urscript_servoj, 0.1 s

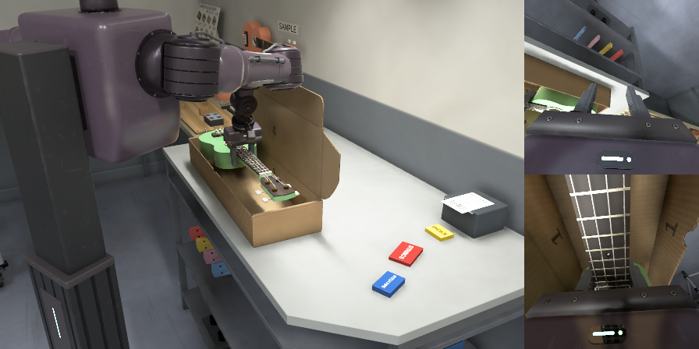R joints 80 0 -103 61 -62 -3 90, 544 82 94, 12 18 -98, -87 49 -1, 46. L joints 87 112 -110 140 -46 -26 105, 348 362 174, 47 0 -88, -1 100 0, 50. Torso joints 805. Base. Camera -515 -849 683, 71 57 -41, 62 -79 -2
servoj([1.4039, 0.0005, -1.7947, 1.0633, -1.0770, -0.0583, 1.5780]) # right
rq_move(149) # right
servoj([1.5229, 1.9547, -1.9181, 2.4360, -0.8033, -0.4569, 1.8341]) # left
rq_move(139) # left
set_torso([0.805])
set_base([0.000, 0.000, 0.0000])

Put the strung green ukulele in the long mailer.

servoj([1.3494, -0.0048, -1.8161, 1.0260, -1.0124, -0.0783, 1.5415]) # right
rq_move(172) # right
servoj([1.5225, 1.9561, -1.9187, 2.4361, -0.8018, -0.4565, 1.8327]) # left
set_base([0.000, 0.000, 0.0001])
